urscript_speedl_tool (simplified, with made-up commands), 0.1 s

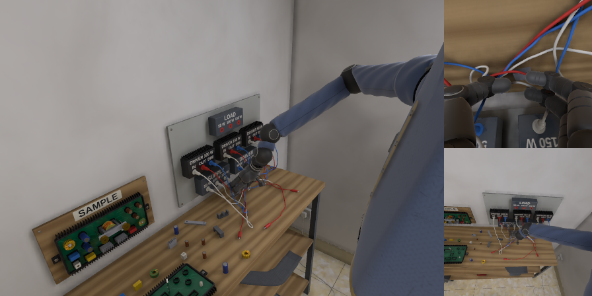R 46 711 1106, -39 85 35, -76 -8 -65, 21, tips 0 -22 159, 15 21 160, -15 21 160. Base. Camera 750, -2 40 92, 100 6 0

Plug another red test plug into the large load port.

speedl(in_tool([-0.006, 0.008, 0.030, 0.10, 0.05, 0.02]), a=5)
rq_move(165)
set_thumb([0.000, -0.054, 0.000])
set_index([0.000, 0.030, 0.005])
set_middle([0.000, 0.054, -0.005])
set_base([0.000, 0.000, 0.00])
